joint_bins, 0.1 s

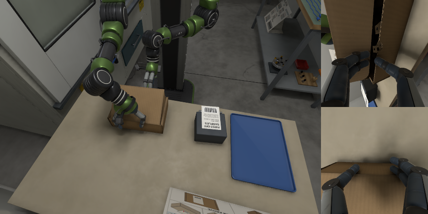R joints -9 36 53 40 -82 85, 690 -58 873, 15 2 -99, 12 -99 0, 70, tips 0 -44 146, 12 43 147, -12 43 147. L joints -41 -3 102 -14 -83 41, 516 -17 887, 87 1 -49, -49 0 -87, 11, tips 0 9 140, 12 -19 145, -12 -19 145. Torso joints 678. Base. Camera 993 152 1472, -56 -14 -82, -18 98 -4

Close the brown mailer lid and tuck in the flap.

128 128 128 128 128 128 145 128 128 128 128 128 128 128 128 127 128 130 125 129 125 129 0 128 132 131 128 126 129 128 126 130 128 128 128 128
